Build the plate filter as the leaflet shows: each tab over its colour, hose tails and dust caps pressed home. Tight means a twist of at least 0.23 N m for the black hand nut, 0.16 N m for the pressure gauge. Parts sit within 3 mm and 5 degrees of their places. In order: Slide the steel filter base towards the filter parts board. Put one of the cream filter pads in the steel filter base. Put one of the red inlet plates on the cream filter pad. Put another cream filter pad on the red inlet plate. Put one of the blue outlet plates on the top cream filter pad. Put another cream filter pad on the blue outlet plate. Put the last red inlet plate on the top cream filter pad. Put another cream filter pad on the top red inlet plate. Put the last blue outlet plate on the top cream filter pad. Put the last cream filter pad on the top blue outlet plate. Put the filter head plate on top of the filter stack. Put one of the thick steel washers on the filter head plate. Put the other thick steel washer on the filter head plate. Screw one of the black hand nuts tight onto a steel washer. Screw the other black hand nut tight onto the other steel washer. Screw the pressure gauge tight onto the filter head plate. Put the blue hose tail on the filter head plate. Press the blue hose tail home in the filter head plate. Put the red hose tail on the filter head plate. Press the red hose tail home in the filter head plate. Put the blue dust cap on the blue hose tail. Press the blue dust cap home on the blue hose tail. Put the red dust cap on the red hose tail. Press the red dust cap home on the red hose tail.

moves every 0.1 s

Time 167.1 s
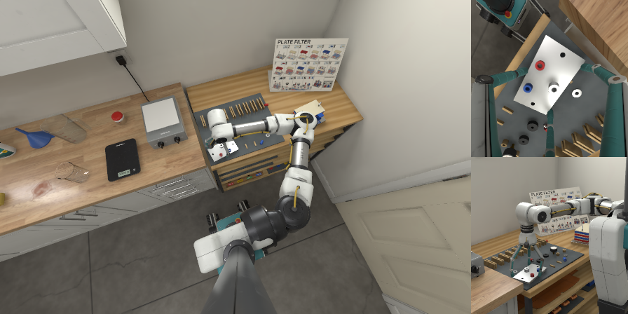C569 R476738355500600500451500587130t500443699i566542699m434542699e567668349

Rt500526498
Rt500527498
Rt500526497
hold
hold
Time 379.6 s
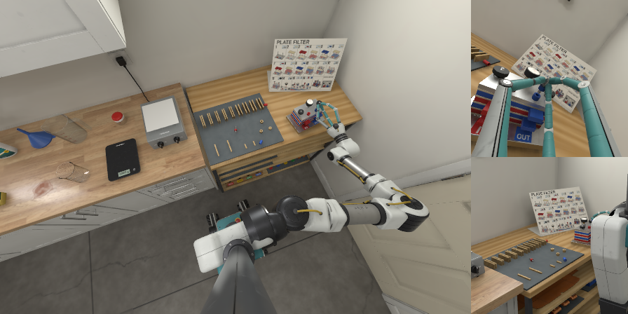C569 R615708407470500595595496530006t500484700i506501699m494500699e635658260

R499495499
hold
hold
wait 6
R499498499501500500500
R499499498502500500500
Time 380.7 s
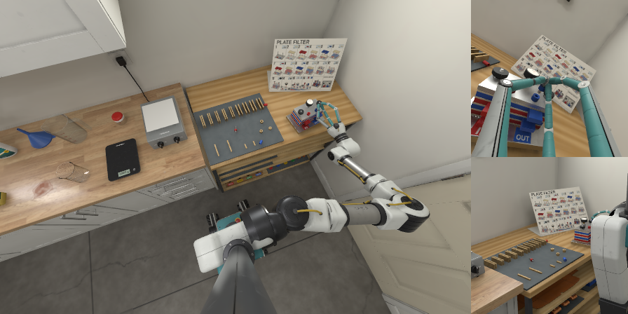C569 R616707407470500595595496530006t500484700i506501699m494500699e635658259

R499500498504500501500
R499501499507500503500
R499502499510500504500
R499503499511500505500
R499504498510500504500e498503527
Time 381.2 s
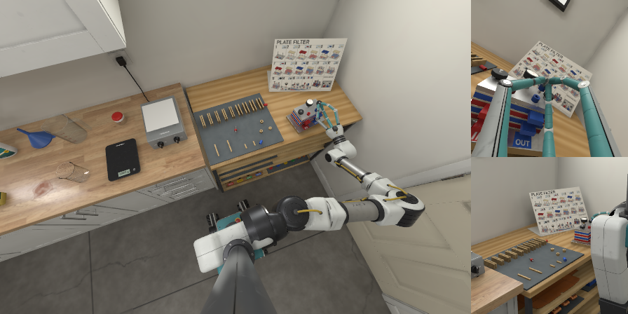C569 R615708407470489595595497530006t500484700i506501699m494500699e635659263

R500505498507500503500e498500525
R499505498e499497523
R499506499e499496520
R499506499e499496519
R499507499501500500500e498496519
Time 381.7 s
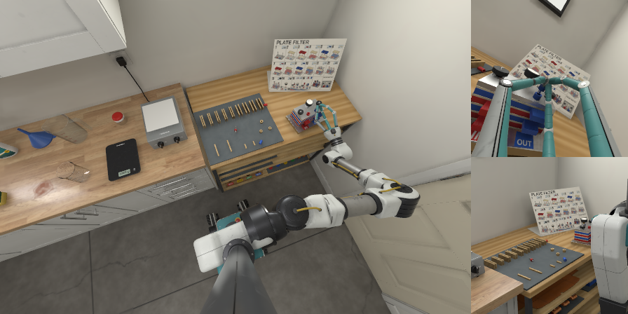C569 R615711407470483594595497530006t500484700i506501699m495500699e634659270

R499507499e498497518
R499498499e500501504
hold
hold
hold
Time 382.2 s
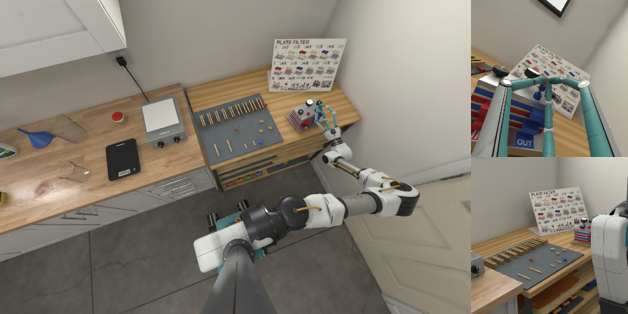C569 R616711407470483594595497530006t500484700i507500699m495500699e634659272

hold
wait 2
R499497499
Re499497506
R499495499
R499494499
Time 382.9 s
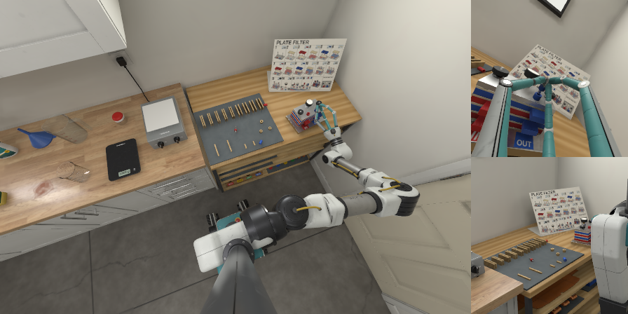C569 R615711407470483594595497530006t500484700i507500699m495500699e634659271

R500495500
R500497501
R500499501
R499501500
R499503499
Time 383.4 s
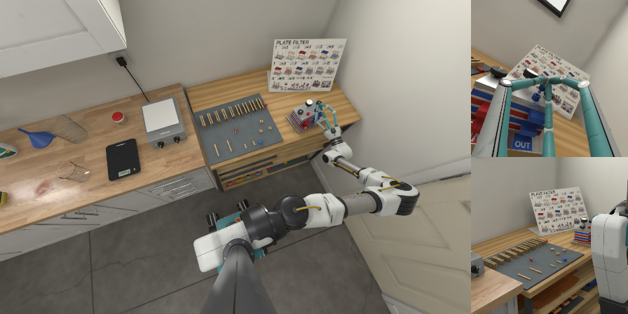C569 R616710408470483594595497530006t500484700i507500699m495500699e634658272

R499503499
R499503499
R499503499
R499504499
R499498499500500500500
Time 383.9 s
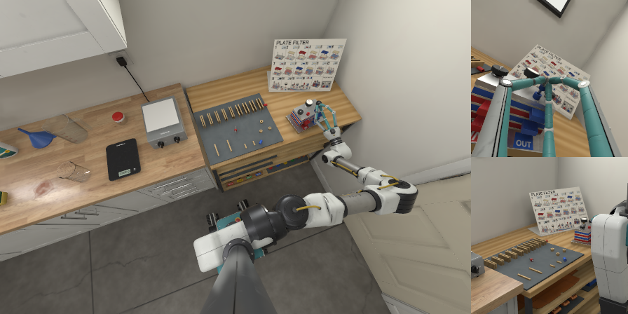C569 R616711408470482594595497530006t500483700i507500699m496500698e634659274

hold
Rt500510500i497506501m497505502
Ri496509501m497508503
Ri495509501m497509503
Rt500510499i497500500m499503501
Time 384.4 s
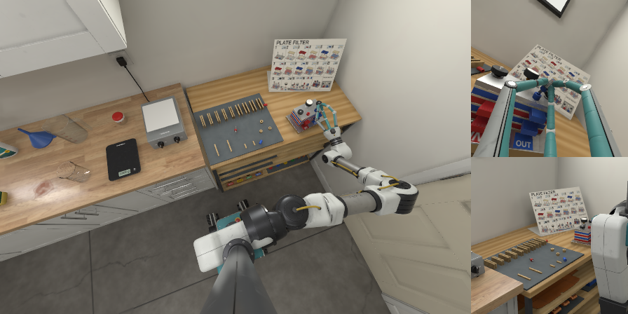C569 R616711408470482594595497530010t500491700i503512701m492510702e634659273

Rt500508498i499491499m502496499
R500497498t500504497i501483496m503492497
R500496498
R500492498t500497498i503489498m504492497
R499488498t500500497i502489498m505490497
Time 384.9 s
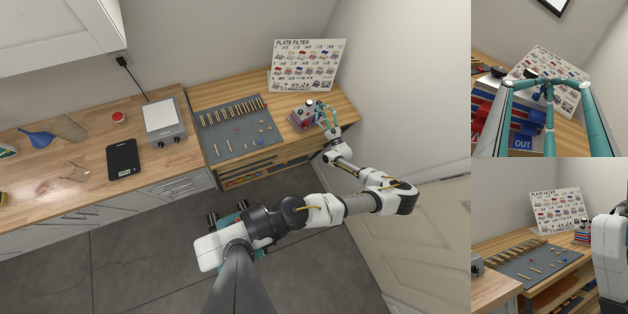C569 R616710408470483594595497530007t500484700i507503699m495504699e634658272

R499485498t500504497i500489498m504489497
R499484497t500511497i498493499e500492497
R499486497t500515497i496497500m501495499e500491500
R499489498t500513498i494501500m500498500
hold
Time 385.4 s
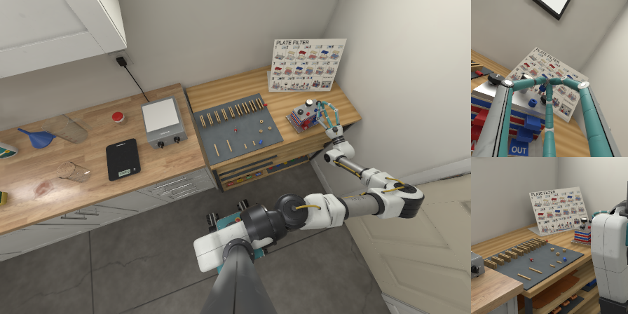C569 R616706407470483594595497530006t500486700i505504700m494503700e634656270

R499495499
hold
hold
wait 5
R501498495
R504498490
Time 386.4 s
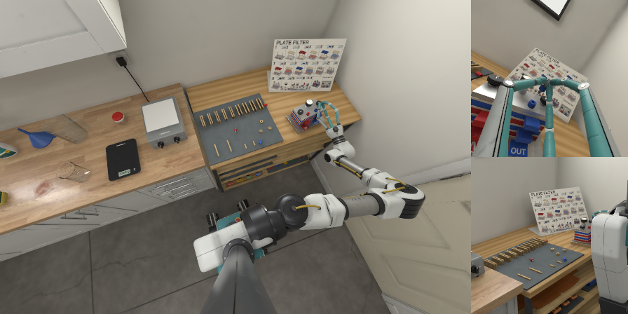C569 R616705407470482594595497530006t500486700i505505700m493504700e634655269

R509497481
R512496473499501498500
R512496470498501491500
R509497471496502481500
R503499477494502467500e500485467
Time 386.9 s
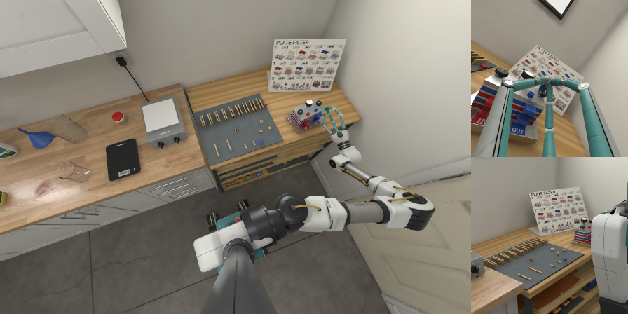C569 R620705398470488595595487529006t500487700i505505700m493504700e634652261

R497501483492501456500
R489500489491499447500
R484500491490496444500
R480498494491494451500
R480496495493493461500
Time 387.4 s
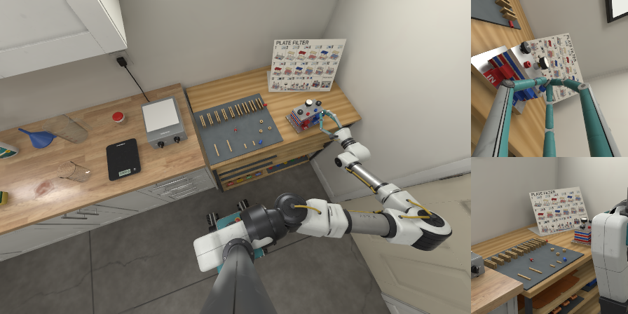C569 R616708394470520593568435535006t500487700i505505700m493504700e634646247

R480495497495493469500
R479495498496493473500
R474495499496492473500e498545483
R461491499495488464500e499542489
R447486500494483454500e501521508
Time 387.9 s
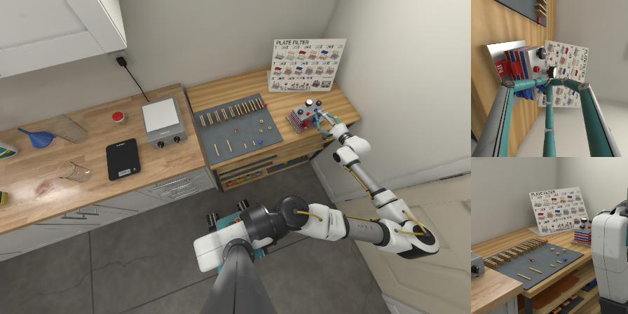C569 R606707393471537588532417546006t500487700i505505700m493504700e632657239

R436482500493477447500e505484526
R430480501493472445500e506464542
R428481501492468446500e505455554
R425483501490465449500e502463567
R422485501488463452500e499478578
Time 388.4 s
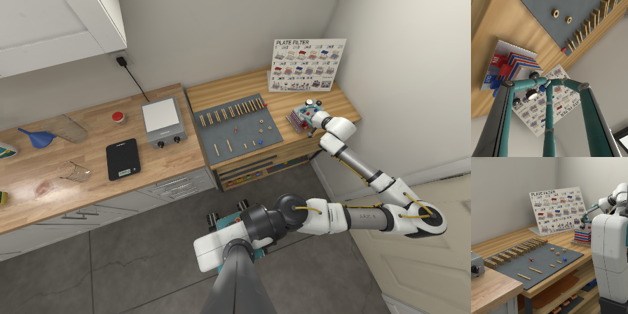C569 R583702393476563574460424551006t500487700i505505700m493504700e634648254

R420487501486461456500e493497592
R418490501483461460500
R416493501480460464500
R414496502478461468500
R413499501476461472500
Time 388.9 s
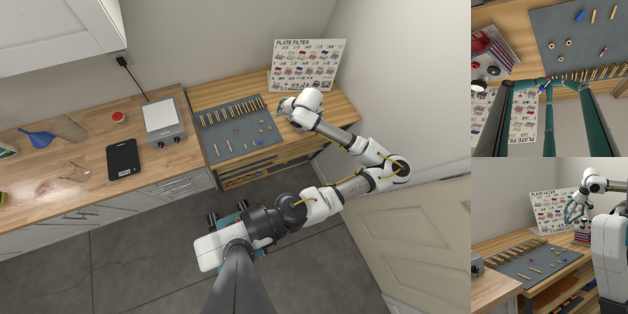C569 R550701392485589543406474523006t500487700i505505700m493504700e628651294

R414503501475461476500e427525617
R418508500476463480500e422517600
R428521500479467484500e428512577
R440535499482472488500
R455554499487478492500
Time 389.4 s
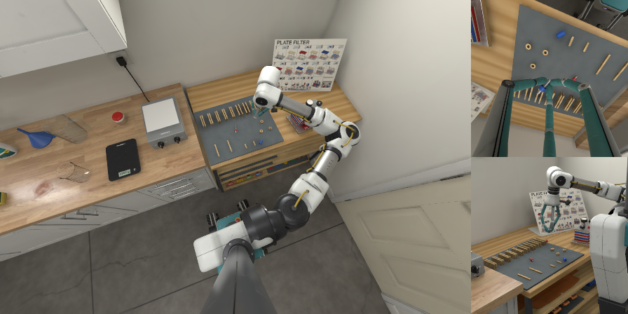C569 R523709390496599510402498482006t500487700i505505700m493504700e601659332

R467566499490483495500
R476570499494487497500
R482565499495491498500
R488552499498494499500
R493538498
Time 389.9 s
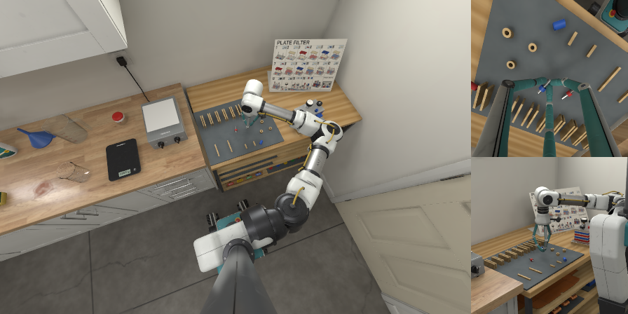C569 R515734389499600500406500467006t500487700i505505700m493504700e591669338

R497527498500498500500
R498519498
R499514499e500503499
R499509499e501501499
hold
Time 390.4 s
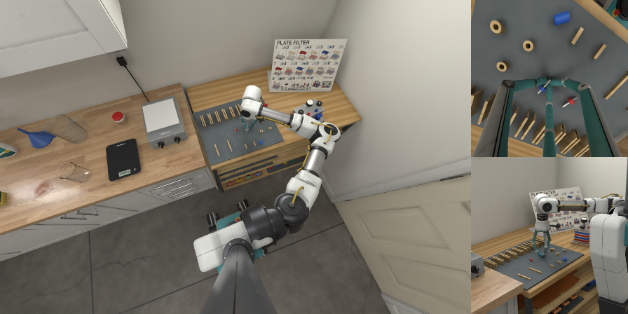C569 R514741390499600500406500466006t500487700i505505700m493504700e591672338

hold
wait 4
R500500498
hold
hold
hold
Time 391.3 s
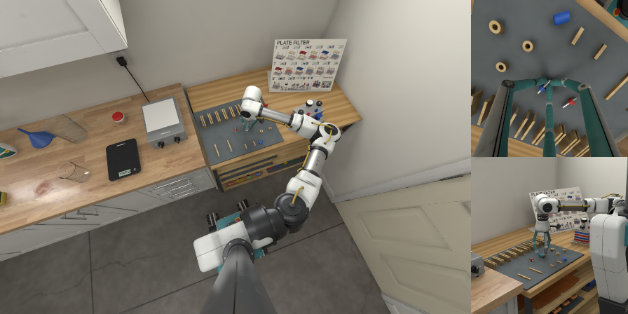C569 R514741390499600501406499466006t500487700i504505700m493504700e591672338

Rt500489500i500500501m499501499
Rt500491499i501500500m499502498
Rt500493498m499502498
Rt500494500m500501500
Rt500497501
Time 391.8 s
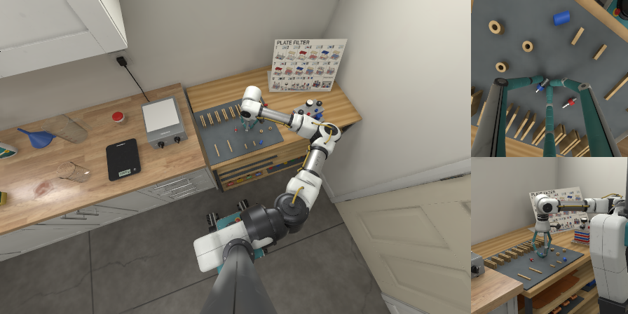C569 R514742389499600500406499466014t500476699i504505700m492505699e591672338

R500499499i501500501m501499501
hold
Rt500501500i502500502
hold
hold
Ri503500501
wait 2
R499500498i503499500
R498498498
R497493497i503499499
R496486497i502500500
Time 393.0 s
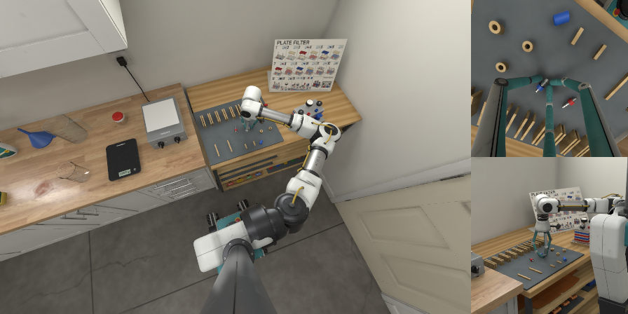C569 R514741389499600500406500466015t500475700i506504700m492504700e591672338

R496475498i500501500
R497466498
R498461499i500500499
R499462499
R499468499i501499500
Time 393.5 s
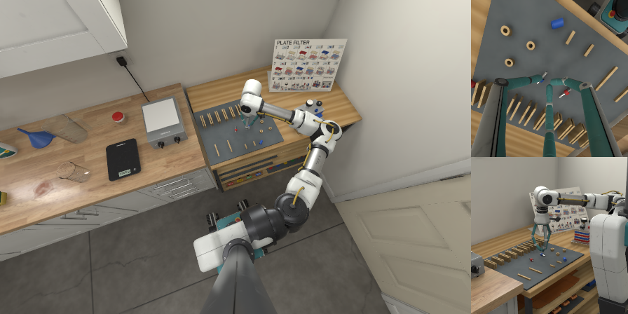C569 R513730389499600501406500466015t500475700i506505699m492504700e590668339

R499476499
hold
hold
hold
hold
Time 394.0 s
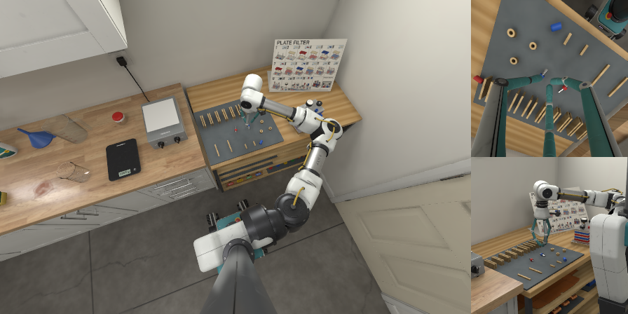C569 R513724389499600500406499466014t500475700i507504700m493504700e590666339

hold
Ri498499500m502499500
hold
R499498498
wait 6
R497504505500504500500
R494511511500509500500
R490523519500514499500
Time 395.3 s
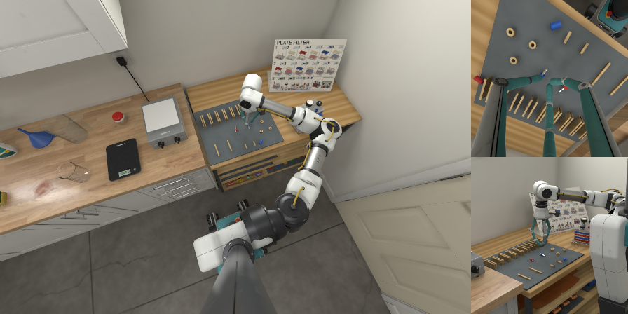C569 R512725390499600500405499469013t500475700i506504700m494503700e589667340

R488532523499516499500
R489534519500513499500e482512508
R493530512500509500500
R497521505
R499513501
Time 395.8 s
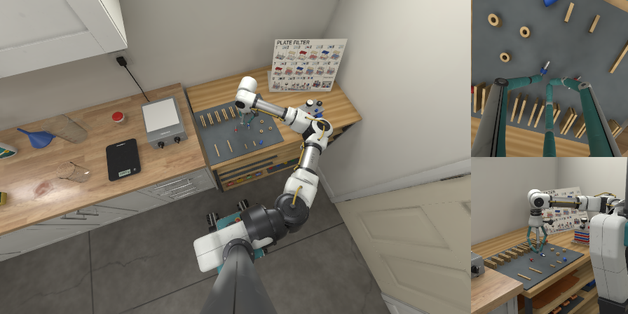C569 R509737397500600499401500484013t500475700i506503700m494503700e583671342

R499507499
R499504499
hold
hold
R499498499
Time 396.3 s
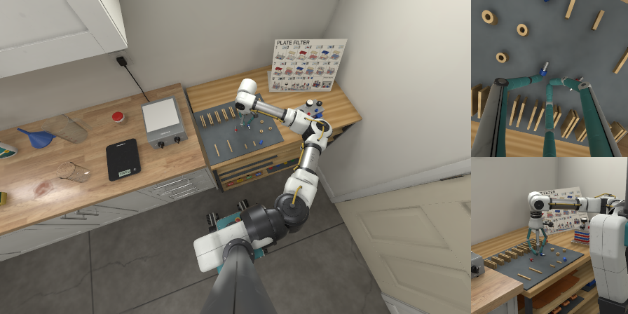C569 R509739397500600500401500485013t500475700i506503700m494503700e583672342

R499496498
R500493498t500501500
R501489496
R507474489
R512461481t500499500
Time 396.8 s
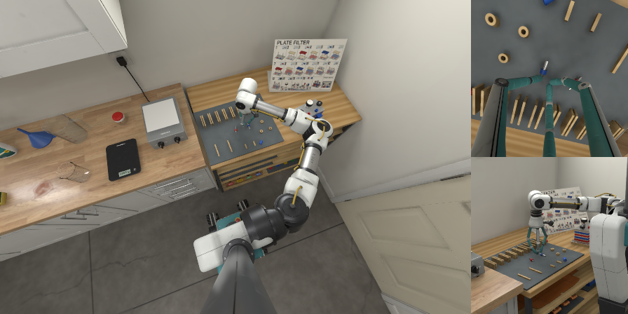C569 R510737396500600500401500485012t500476700i506503700m494503700e584671342

R514456479
R512463481
R507476487
R503488493
hold
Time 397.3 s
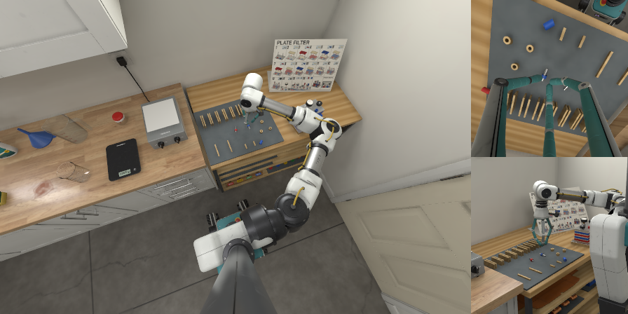C569 R514724391500600500401500485013t500475700i506503700m494503700e589667340

hold
hold
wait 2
Rt500504500i512507500m488507500
Rt500498500i517510500m483510500
Rt500492500i519511500m482511500
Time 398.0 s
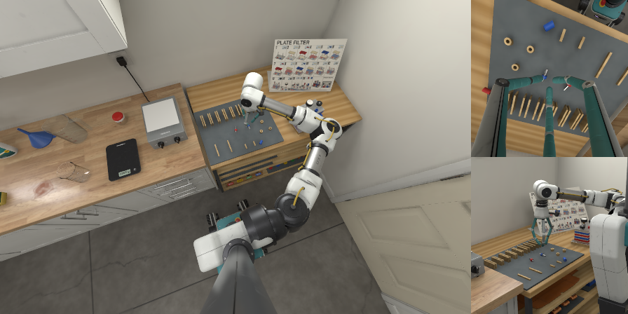C569 R514724390500600500401500485028t500477700i516509700m484509700e589666340

hold
Rm495503500
hold
hold
hold
Rt500507500i491494502m509495502
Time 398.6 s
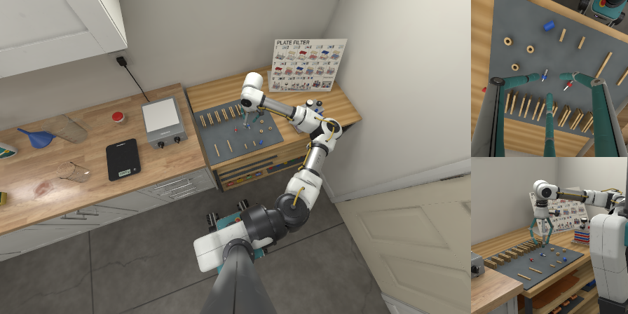C569 R514724390500600500401500485050t500468700i527516700m473516700e589666340

hold
Ri489494501m510494501
Ri487493498m513492498
Ri488493498m512493498
hold
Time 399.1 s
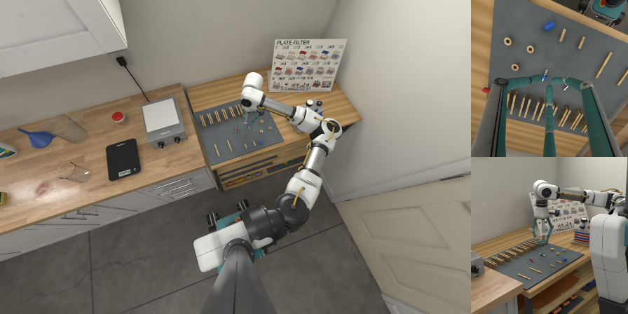C569 R514724390500600500401500485016t500475700i508504700m492505700e589666340

hold
hold
hold
R500506498500496499500
R501515497500492499500
R501529496500487499500
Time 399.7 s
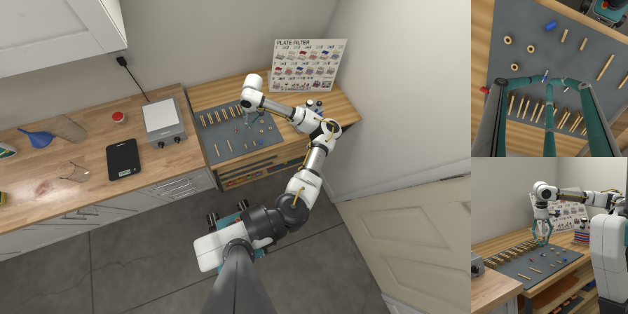C569 R514726390500600500402500482013t500475700i506503700m494504700e589667340

R502538496501484500500
R501540496501486500500
R501535497e505510495
R500524498
R499515498
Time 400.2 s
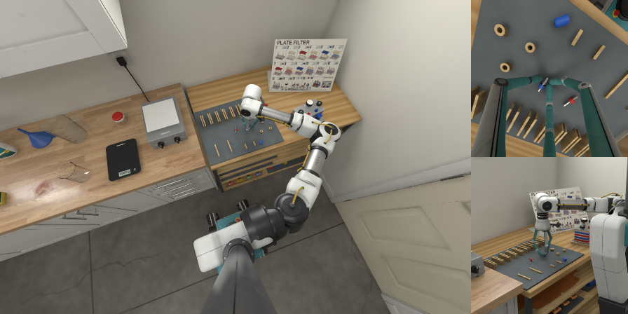C569 R515740390501600500406501467013t500475700i506503700m494504700e591671338

hold
hold
hold
hold
Rt500511501
hold
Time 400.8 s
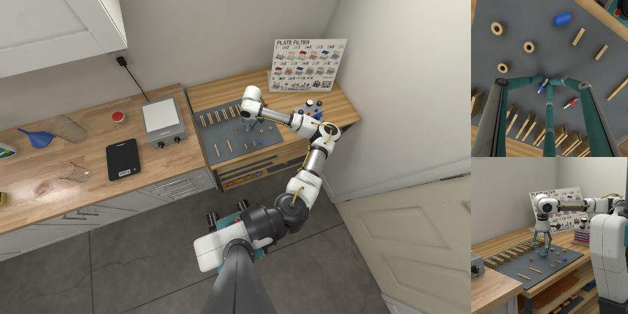C569 R515741390500600501406501466011t500478700i506503700m494504700e591672338

Rt500511500
Rt500510498i499499499m501499500
Rt500513496
Rt500515495i497496498m502496499
Rt500515494i497493497m503493498
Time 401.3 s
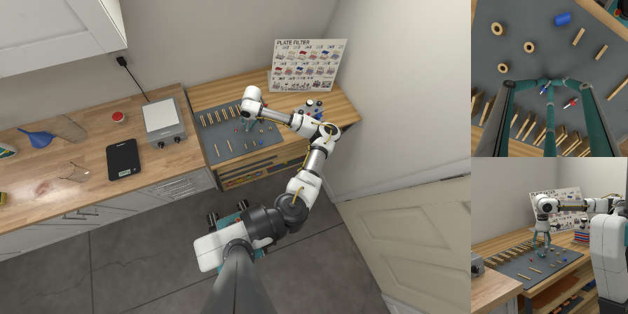C569 R515741390500600501406501467007t500489700i506507700m494507700e591672338

Ri496489497m503490497
Ri496486496m503486496
Ri495483496m504484495
hold
hold
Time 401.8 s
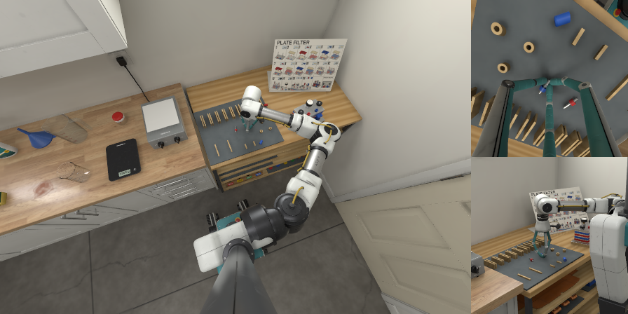C569 R515741390500600501406501466005t500487700i506504699m494504699e591672338

R500494499
R500487499500501500500
R501472499502506501500
R504457498505514502500
R512446499508526504500
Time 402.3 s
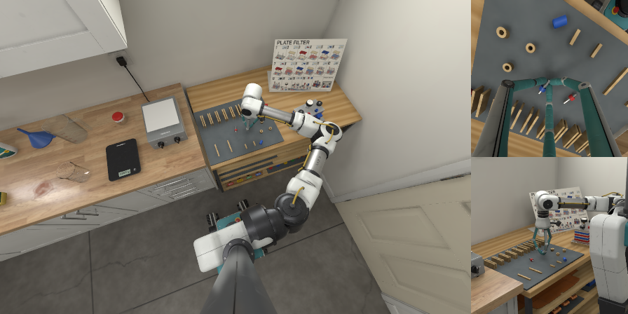C569 R515735390500600502404500471005t500487700i506503700m494503699e592670337

R522442500511538506500
R536447503511549509500
R547454505510558512500
R556460507509563515500
R560463508508565518500
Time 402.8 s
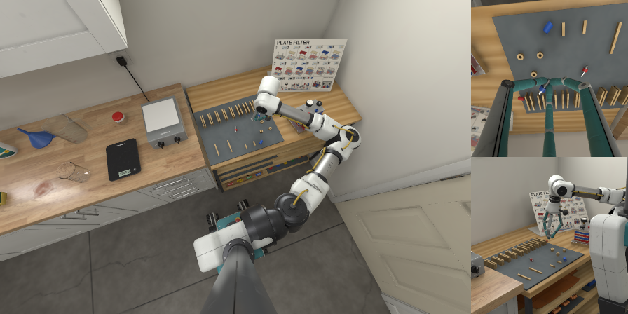C569 R528716393494598518406488533005t500487700i506503700m494503699e606663328

R563465508507566520500
R563465508507565522500
R564467507507564525500
R564470506507561527500
R566475504509557530500
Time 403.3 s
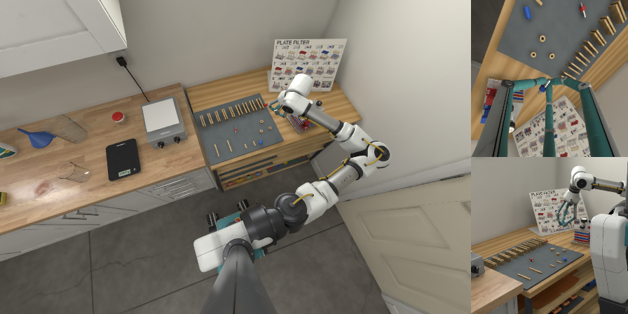C569 R552703397488593535471463588005t500486700i506503700m494503699e622656307

R567480501511552532500e536472416
R569487497515546533500e532471404
R571494494518540535500e525475398
R573501491521534536500e517479396
R574506490523529538500e509491403
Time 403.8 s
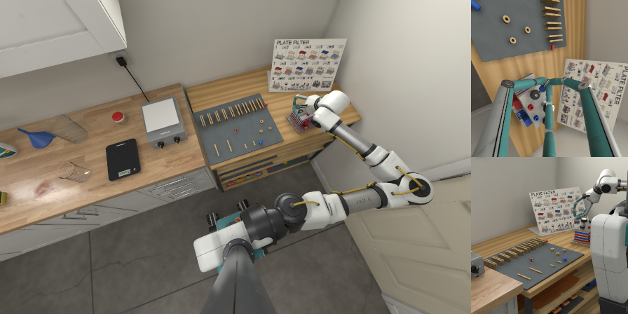C569 R578698400480576561544451575005t500486700i505503700m494503699e634645272

R574508488524525539500e503505414
R573511488524522541500
R570512489523518542500
R566514493523515542500e498502475
R555516500522512539500e500495503
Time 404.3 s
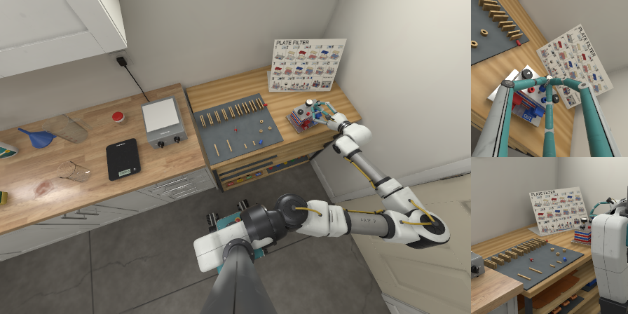C569 R605700399470539587585470543005t500486700i505503700m493503699e634648246

R542518508520509534500e503503524
R522521516518506528500e504513539
R508522522515504522500
R498519522512502516500
R495513518509501511500
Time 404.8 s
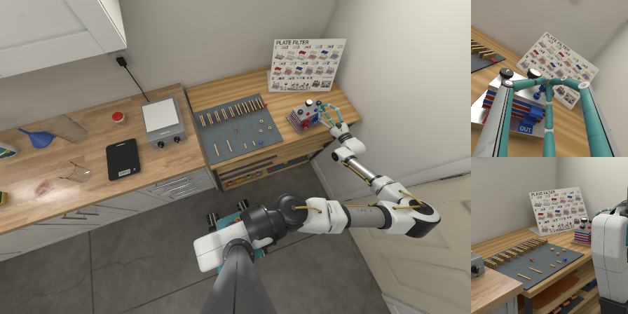C569 R615707405468506595595497532005t500486700i505503700m493503699e635652257

R496506511
hold
R498499501
hold
hold
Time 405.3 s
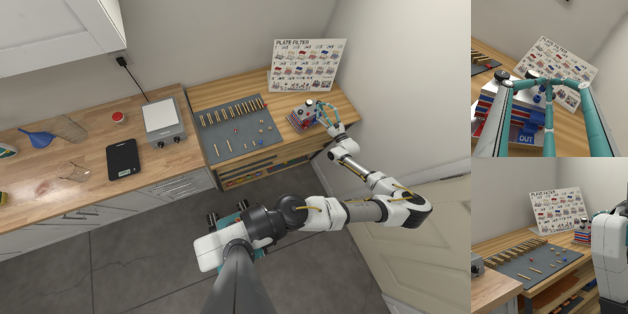C569 R614708408468500595595500532005t500486700i505503700m494503699e635654262

hold
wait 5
R499499499501501498500
R499500499501500497500
R500502499502500496500
R500504499502500496500
